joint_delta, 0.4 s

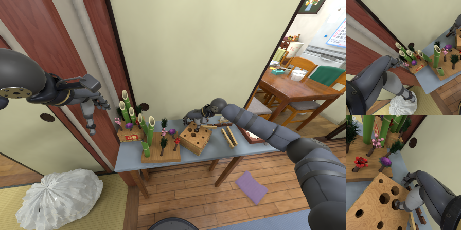R joints 63 42 -68 91 74 -56 -6, 602 -128 93, 0 0 -100, 65 76 0, 55, tips 15 12 124, 23 82 125, 6 81 125, -10 40 66, -22 39 60. L joints 101 64 -68 133 80 -96 66, 437 238 332, 0 0 -100, -100 0 0, 96, tips 15 12 123, 21 -106 124, 4 -106 125, -13 -107 122, -28 -104 102. Torso joints 640. Camera 144 11 603, 74 -4 -67, -5 -100 1

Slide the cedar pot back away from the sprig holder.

R490497498493494510496501t500500500i500500500m500500500r500500500l500500500
